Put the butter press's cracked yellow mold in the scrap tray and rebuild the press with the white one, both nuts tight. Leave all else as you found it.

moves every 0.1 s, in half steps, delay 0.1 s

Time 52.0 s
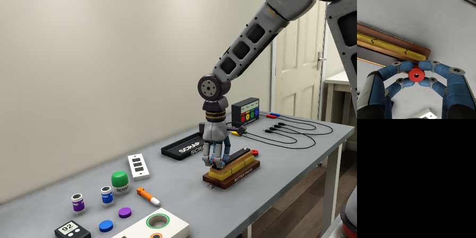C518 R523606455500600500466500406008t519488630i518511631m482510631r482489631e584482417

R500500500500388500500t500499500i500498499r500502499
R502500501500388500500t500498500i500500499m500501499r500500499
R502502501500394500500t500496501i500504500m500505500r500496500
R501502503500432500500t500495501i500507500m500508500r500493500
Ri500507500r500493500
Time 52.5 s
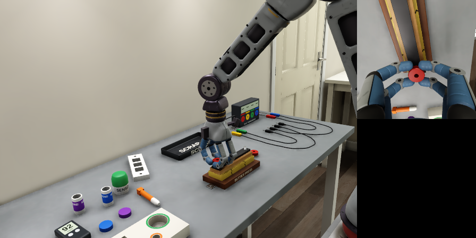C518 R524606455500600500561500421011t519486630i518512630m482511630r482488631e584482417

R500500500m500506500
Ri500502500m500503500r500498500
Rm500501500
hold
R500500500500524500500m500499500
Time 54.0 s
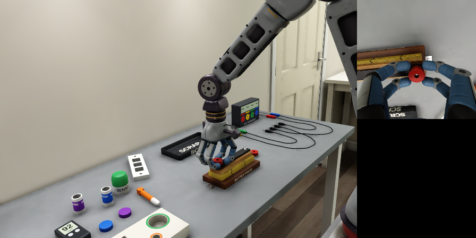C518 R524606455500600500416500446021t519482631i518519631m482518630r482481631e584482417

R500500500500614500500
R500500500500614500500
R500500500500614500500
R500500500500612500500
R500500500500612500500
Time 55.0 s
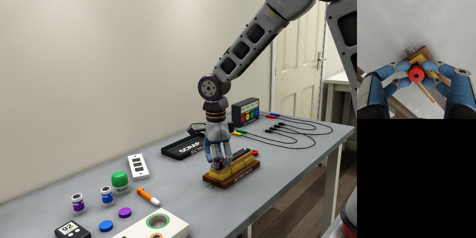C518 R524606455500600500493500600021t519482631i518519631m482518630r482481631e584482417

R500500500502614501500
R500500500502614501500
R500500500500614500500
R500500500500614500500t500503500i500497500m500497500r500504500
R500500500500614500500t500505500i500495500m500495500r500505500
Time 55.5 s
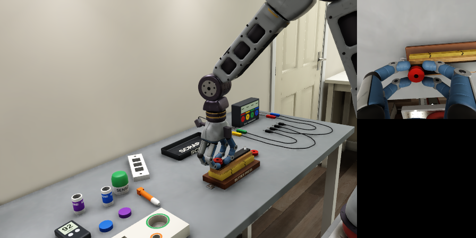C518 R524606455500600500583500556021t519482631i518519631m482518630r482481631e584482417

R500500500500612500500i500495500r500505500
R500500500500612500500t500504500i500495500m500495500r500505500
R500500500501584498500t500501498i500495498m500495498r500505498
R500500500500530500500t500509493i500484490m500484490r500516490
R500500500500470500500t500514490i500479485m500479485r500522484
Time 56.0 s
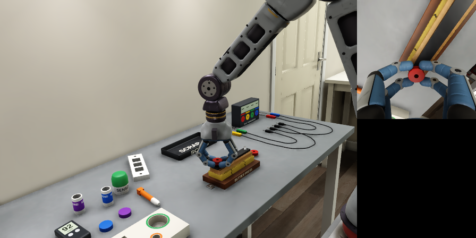C518 R524606455500600500596500472010t519487630i518512630m482513630r482488630e584482417

R499498502500422500500t500509494i500486491m500485491r500515490
R499496502500396500500t500505497i500489493m500490494r500512492
R499494502500388500500t500502499i500493496m500495497r500508495
R499496502500386500500t500501499i500494497m500496498r500507496
R499496502500386500500t499501499i500496497m500497498r500506497
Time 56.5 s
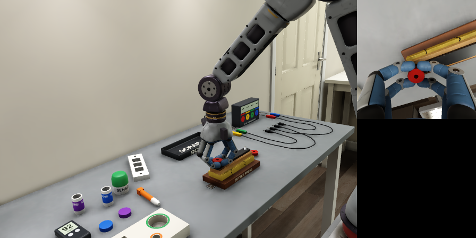C518 R524607455500600500588500547003t519490628i518509628m482508627r482490629e583482417

R500496500498388499500t499500500i500497498m500498499r500505498
R500496500498388499500i500498499m500499500r500504498
R500496500500388500500t500499500i500499499m500499500r500503498
R500498500499388502500m500499500r500502498
R500498500498388499500i500499499
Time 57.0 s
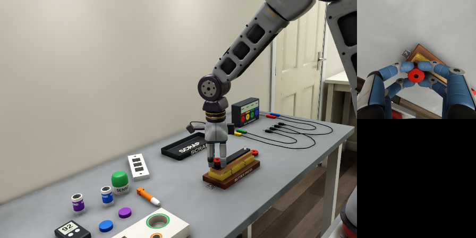C518 R524606455500600501505499600006t518488629i518510629m482510629r482489630e584482417

R500498500500388500500
R500498500500386500500t500501500i500497499m500498499r500504498
R500498500500388500500t500502499i500497498m500497498r500505497
R500498500498388499500i500496498
R502498501498388499500
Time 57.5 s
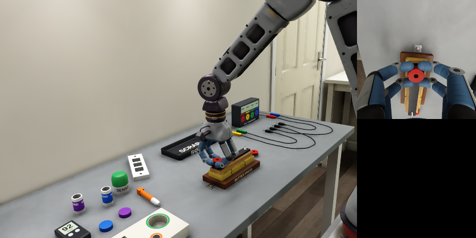C518 R523606455500600500418500557006t518488629i518510629m482509628r482489629e583482417

R502498501500388500500i500497498
R500496500500388500500
R500496500500386500500
R502498501500386500500t500501500i500497498m500498499r500503498
R502496501500388500500
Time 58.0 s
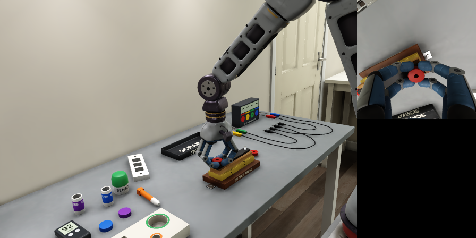C518 R523606455500600500409500459006t518489629i518510629m482510628r482489629e583482417

R502496501498388499500i500498498
R500498500498388499500t500500499m500498499
R500502500500388500500
R500500500499388502500
R500500500500388500500t500501499i500496498m500497498r500505497
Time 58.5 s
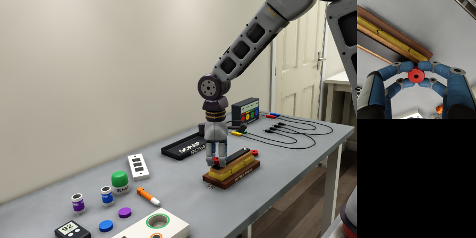C518 R524606455500600500487500401006t518488628i518511628m482510628r482490629e584482417

R500500500500388500500t500502499i500495497m500495497r500506496
R500500500500388500500t500503499i500494497
R502498501500412500500m500495498r500507496
R500494500500456500500
R500492500r500506497
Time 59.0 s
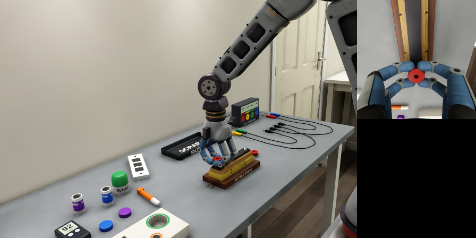C518 R524606455500600500569500428005t519489628i518510628m482509627r482490628e584482417

R500492500t500501500i500497499m500497499r500504498
R500492500500500500500t500500501i500498499m500499500r500502499
hold
Ri500499499m500499500
hold
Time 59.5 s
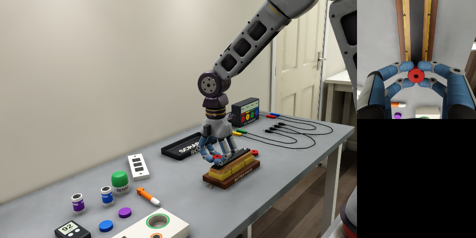C518 R524604455500600500571500429006t519488629i518510628m482510628r482489629e585481416

Rt500500499m500499500r500502499
R500490500
R498472499
R480464490500512500500i500498499r500503498
R450470474500534500500t500501500i500497499m500498499r500504498
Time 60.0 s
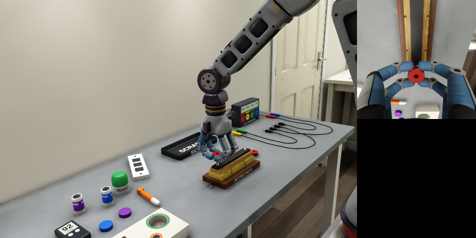C518 R523600455500600500570500429007t519488628i518511628m482510628r482489629e586481415

R428490459500556500500
R419514454500574500500i500496498m500497498r500505497
R432548461500584500500t500502499m500496498
R457580477500588500500i500495497r500506497
R482592491499580502500t500503499m500495498
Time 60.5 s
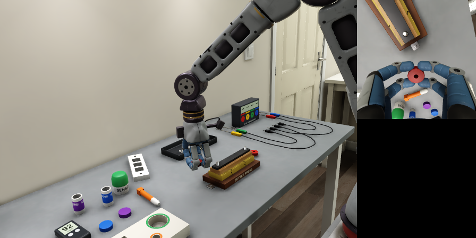C518 R506604445501600500517500402006t519489628i518510628m482509628r482490629e576484414

R495584496499564502500t500502499m500496498
R501564498499544502500
R502542501500524500500t500501500i500497499m500498500r500504498
R502522501t499500500i500499499m500499500r500502498
R500508500500502500500t500496501i500503501m500504501r500498500
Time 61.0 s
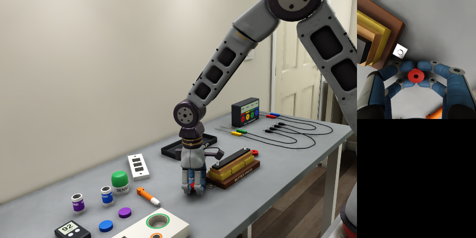C518 R505621444500600500474500403005t519489629i518510629m482509628r482490629e564490419

Rt500493502i500508502m500509502r500493501
Rt500492502i500509502m500510503r500491502
Rt500493502i500509502m500509502r500491502
Rt500497500i500505501m500505501r500495501
Ri500502500m500502500r500498500
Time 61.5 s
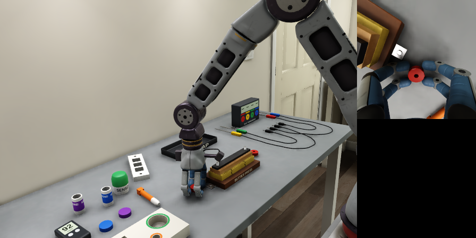C518 R505622444500600500474500403024t518480631i518520631m482520631r482480631e564491419

hold
Rm500499500
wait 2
R500484500t500499500i500502500m500502500r500498500
R500462500500504500500t500496500i500504500m500505500r500496500
R503436503500526500500
R508422507500552500500m500503500
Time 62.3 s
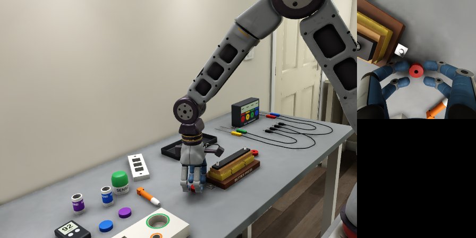C518 R505617444500600500471500404030t519477630i518523631m482523631r482477631e566489418

R516422513500578500500
R527432519500594500500
R539446528500602500500
R549458534501602498500
R555472541501602498500
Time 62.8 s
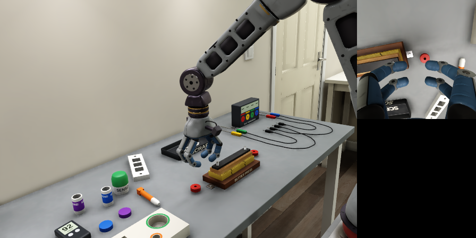C518 R512599449499600500412499452033t519476630i518524631m482524631r482476631e579483414

R559484542500602500500
R562492544500602500500
R562498544501602498500
R562500545501598498500
R561502543500588500500
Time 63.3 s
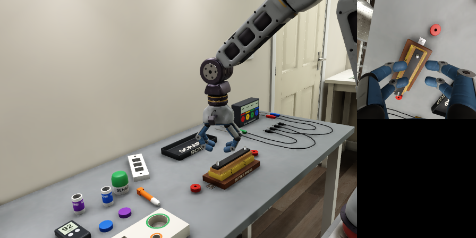C518 R528596461500600500409500542033t519476630i518524631m482524631r482476631e590480415

R550500537500560500500
R537500525501532498500
R518500514
hold
hold
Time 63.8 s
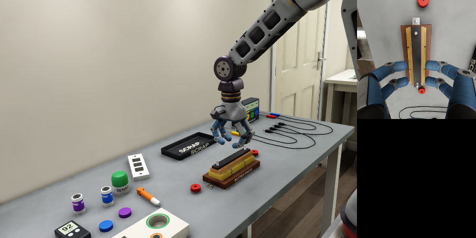C518 R537596468500600500432500573033t519476630i518524631m482524631r482476631e594479416

R500500500
R500504500
R500520500
R500538500
R500550500
R501550498
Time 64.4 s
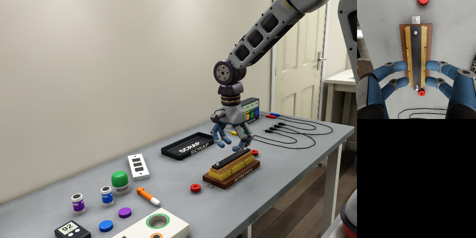C518 R537600468500600500431500573033t519476630i518524631m482524631r482476631e592480418

R501544498
R500532500
R500518500
hold
Rt500503500i500499500m500499500r500501500
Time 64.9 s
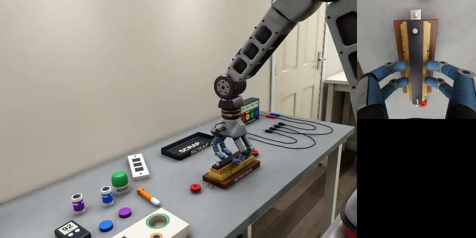C518 R537609468500600500431500573033t519476630i518524630m482524630r482476630e587482422

Rt500507500i500495500m500495500r500505500
Rt500506500
Rr500505500
Ri500496500m500496500r500505500
Rt500500499i500495498m500495498r500505498
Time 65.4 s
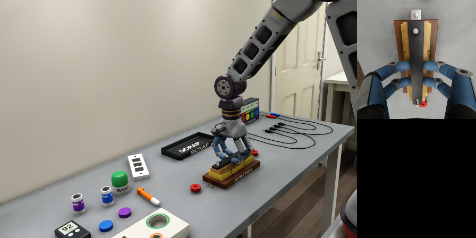C518 R537609467500600500431500573023t519481630i518520630m482520630r482480630e587482422

Rt500508494i500483491m500483491r500516491
Rt500516489i500474482m500474482r500526482
Rt500517489i500473482m500474482r500527481
Rt500513493i500478487m500478487r500523486
R500496500t500512493i500479488m500480488r500521487
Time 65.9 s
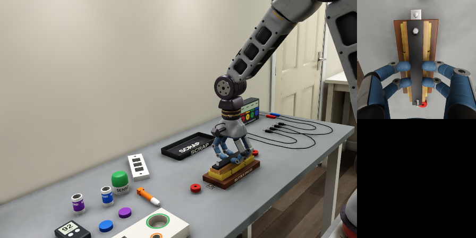C518 R537610467500600500431500573019t519483629i518517629m482517629r482482629e587482422

R500482500m500480489r500521488
R500470500t499511494i500481489m500481490r500520489
R500466500m500482490
R500470500t499510494i500482490r500519489
R500480500
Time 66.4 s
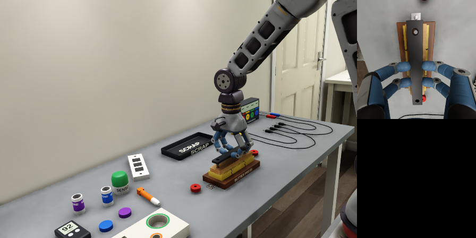C518 R537604467500600500431500573019t518482629i518517629m482517629r482483629e590481420

Ri500483490m500483490r500518490
hold
R500498500
R497498501
R484500502
R464500503
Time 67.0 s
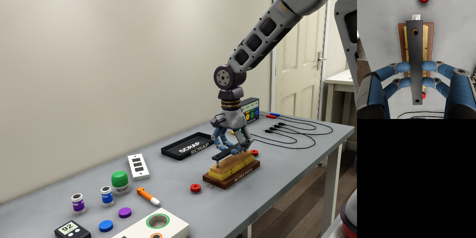C518 R537602468500600500431500573019t517482629i518517629m482517629r482483629e591480419

R440500505
R420500507
R406502509500502500500
R402502509
R404514510
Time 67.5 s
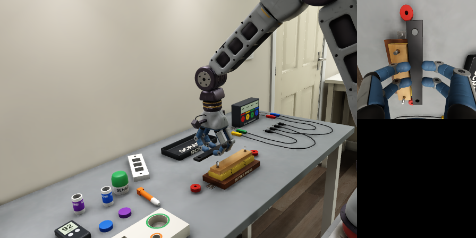C518 R520602469501600500432501573019t517482629i518517629m482517629r482483629e581484423

R413530509
R442556505
R471576502
R491576501501502503500
R498560499
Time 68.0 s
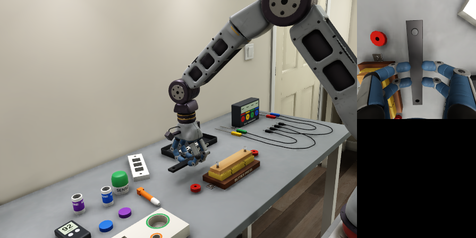C518 R502613471501600500432501573019t517482629i518517629m482517629r482483629e564494430

R502538501
R502524501t501507496i500487493m500487493r500514493
R502512501t500503499i500495498m500495498r500505498
Rt500499500i500500501m500500501r500500501
Ri500501500m500501500
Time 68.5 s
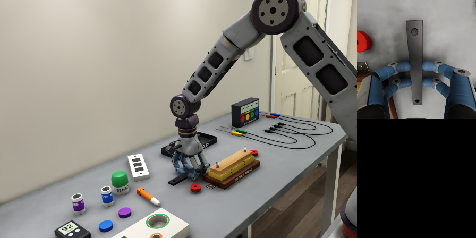C518 R502623471500600500433500574019t518482629i518517629m482517629r482483629e560497432

Rt500499500i500501500r500499500
Rt500499500i500501500m500501500r500499500
Rt500497500i500503500m500503500r500496500
Rt500495501i500505501m500505501r500495501
Rt500495501i500506501r500495501
Rt499495501m500505501r500495501
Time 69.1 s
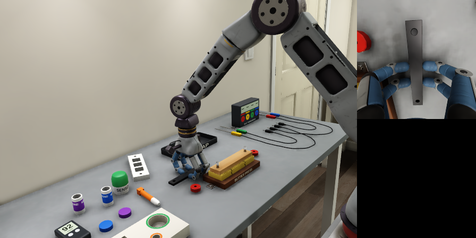C518 R502623471500600500433499574025t518479629i518520629m482520629r482480629e560497433

Ri500504501
hold
Rr500497501
hold
Rr500498502
Rt500500501m500501501
Rt502501501i500500501m500500501r500500501
R501504498t501502501i500498500m500498500r500502500
